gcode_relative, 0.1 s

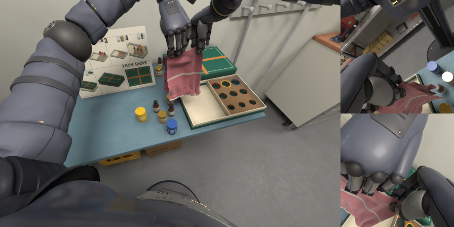R 573 35 316, 0 0 -100, 82 58 0, 0, tips 14 37 125, 21 51 126, 4 52 126, -12 47 121, -28 49 109. L 522 109 318, 6 -8 -99, 82 57 0, 0, tips 15 -37 125, 21 -52 126, 3 -50 127, -12 -47 122, -27 -49 110. Base. Head 14 55. Camera 121 16 550, 56 14 -82, 24 -97 0

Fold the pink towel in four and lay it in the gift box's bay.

T1 G91 G1 X0.0 Y0.0 Z0.0 A0.0 B0.0 C0.0 S0.0
T2 G91 G1 X-0.9 Y0.4 Z-0.3
M100 (base) 0.1 0.0 -0.4
